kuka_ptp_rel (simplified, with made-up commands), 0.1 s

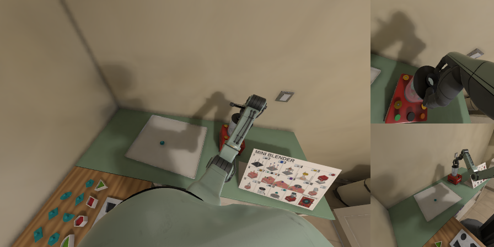R joints 65 41 86 4 -90 -4, 411 -626 289, 0 2 -100, 51 -86 -1, 31, tips 22 22 129, 22 90 130, 8 54 76, -13 52 67. Torso joints 766. Base. Head -29 49. Camera 98 -37 893, 57 -31 -76, -48 -88 0

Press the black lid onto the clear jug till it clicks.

PTP_REL {A1 0.00, A2 0.46, A3 0.34, A4 0.00, A5 -0.79, A6 0.05}
GRIP(31.0)
SET_ring({ring_x 0.0, ring_y -1.1, ring_z 1.0})
